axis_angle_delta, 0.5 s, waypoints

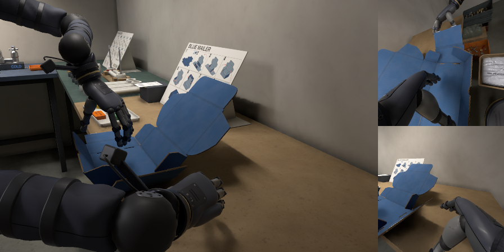R 450 -475 849, 14 66 -74, 94 14 30, 96, tips 17 -30 115, 22 100 126, 4 107 126, -13 107 121, -28 101 104. L 370 -167 888, -11 12 -99, -64 75 17, 96, tips 15 12 123, 21 -106 124, 4 -106 125, -13 -107 122, -28 -104 102. Base. Camera 248 -892 1170, 43 84 -34, 89 -45 1

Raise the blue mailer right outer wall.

right position: 4.7 1.4 0.5; rotation: 0.70 0.66 -0.27 20.5; thumb: 0.0 0.0 0.0; index: 0.0 0.2 -0.1; middle: 0.0 0.0 0.0; ring: 0.0 0.0 0.0; little: -0.1 0.3 -0.2
left position: -2.4 -0.1 -0.3; rotation: 0.08 0.05 1.00 20.0; thumb: 0.0 0.0 0.0; index: 0.0 0.0 0.0; middle: 0.0 0.1 -0.1; ring: 0.0 0.1 0.0; little: 0.0 0.0 0.0
base: 0.0 0.0 0.0
